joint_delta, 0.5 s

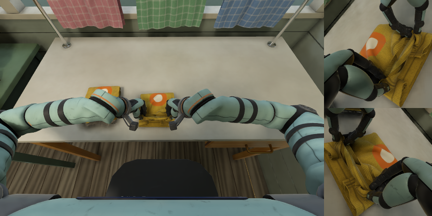R joints 50 41 -60 134 65 -102 101, 347 -34 876, -15 10 -98, 91 40 -9, 2, tips 14 33 104, 18 48 105, 3 48 105. L joints 46 51 -57 139 65 -96 95, 346 80 877, -15 -10 -98, -91 41 9, 3, tips 14 -33 104, 18 -49 105, 4 -47 105. Torso joints 243. Base. Head 0 54. Camera 128 0 1350, 47 0 -88, 0 -100 0

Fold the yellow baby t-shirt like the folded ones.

R540492489481621455542522t499486501i500511500m500512500 L550493481480624451543522t498513501i500490500m500489501 B500500500 E500499
